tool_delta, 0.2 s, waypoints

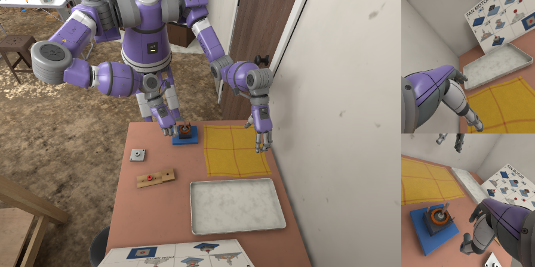R -95 681 518, 1 100 -2, 59 -2 -81, 18, tips 17 24 106, 17 70 108, 6 44 74, -10 40 66. L 238 602 445, 0 100 0, -27 0 96, 96, tips 15 12 123, 21 -106 124, 4 -106 125, -13 -107 122. Base. Camera 1564, 5 80 60, 100 -6 0

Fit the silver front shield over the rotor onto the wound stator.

R450501510500500499499t500500500i500499500m501500499r500500499 L500500502500502500500 B500500500
